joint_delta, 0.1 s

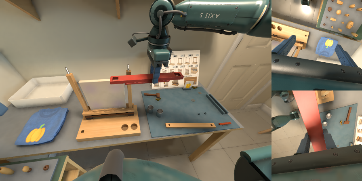R joints 119 36 -103 100 -66 91 -25, 441 -146 344, 0 0 -100, 100 -7 0, 35. L joints 125 73 -84 124 -57 115 -121, 290 300 409, 0 0 -100, 0 100 0, 110. Torso joints 400. Base. Camera 112 -15 576, 74 -13 -66, -17 -99 0

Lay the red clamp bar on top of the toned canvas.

R512420529433532522522465
